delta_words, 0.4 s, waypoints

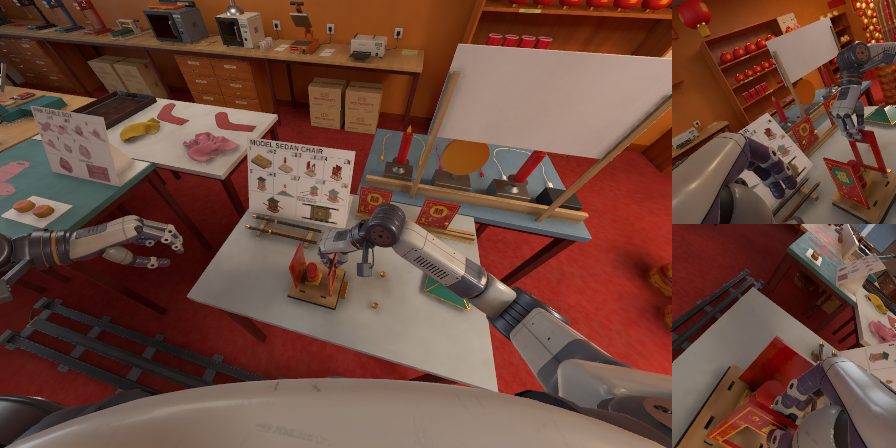R -8 556 304, -4 100 -1, -95 -3 31, 2, tips 15 38 124, 23 55 126, 7 56 125, -10 42 58, -22 41 53. L -350 408 245, 47 88 10, -64 42 -64, 23, tips 15 -28 124, 24 -66 125, 6 -66 126, -10 -40 66, -21 -39 60. Base. Head 0 51. Camera 1525, 0 78 63, 100 0 0

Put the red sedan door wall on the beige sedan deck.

R right 1 down 8 tipright 1 close 2t502507498i499496498m500498499r500500500l501499501 L tipaway 0 open 1t500501500i500500500r500500499l501500499
